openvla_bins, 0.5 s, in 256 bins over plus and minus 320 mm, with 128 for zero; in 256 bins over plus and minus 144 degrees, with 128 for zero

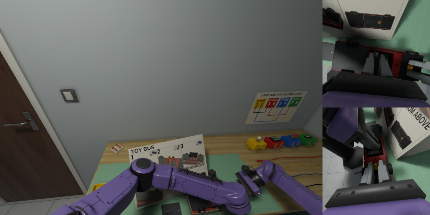R 336 416 569, -74 63 22, -13 -47 87, 16. L 243 436 569, -6 61 79, 99 -7 12, 18. Base. Camera 721, 0 -88 -47

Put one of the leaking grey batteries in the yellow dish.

128 128 128 128 128 128 0 128 128 128 128 128 128 0 128 128 128
